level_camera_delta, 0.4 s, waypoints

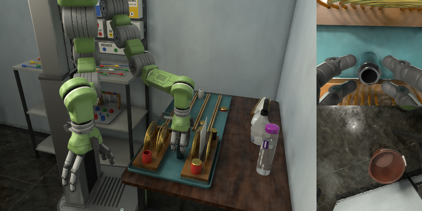R -210 544 644, 0 100 1, 61 0 79, 126, tips 18 -74 147, 18 74 147, -18 74 147, -18 -74 147. L 86 638 902, 0 100 0, 33 0 94, 32, tips 19 24 146, 18 -24 147, -18 -24 147, -18 24 147. Base. Camera 698, 0 45 89, 100 1 0

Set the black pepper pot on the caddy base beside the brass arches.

Ri500500500m500500500 L500505500500500500499t500500500i500500500m500500500r500500500 B500500500
